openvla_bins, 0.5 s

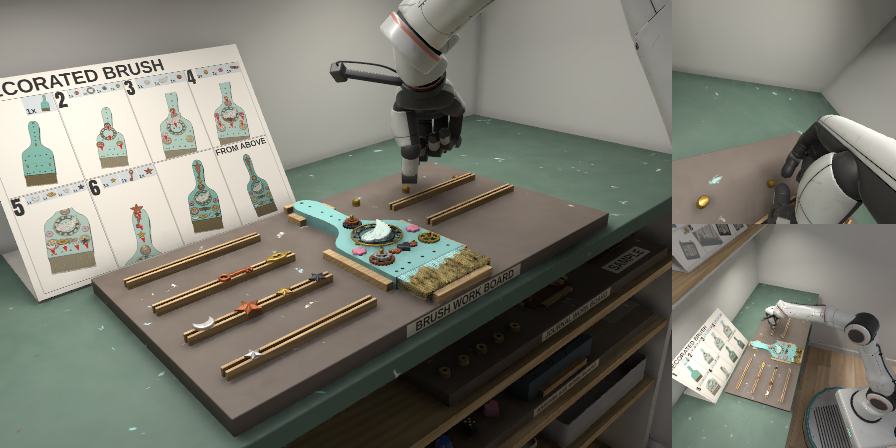R 127 -75 1025, 4 90 44, 22 -44 87, 1, tips 25 50 155, 26 83 156, 8 61 106, -14 57 94, -30 55 85. Base. Camera 1205, -4 -91 -41

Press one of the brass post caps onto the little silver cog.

129 128 132 129 132 130 3 128 128 128 128 128 128 128 128 128 128 128 128 128 128 128 128 128 128
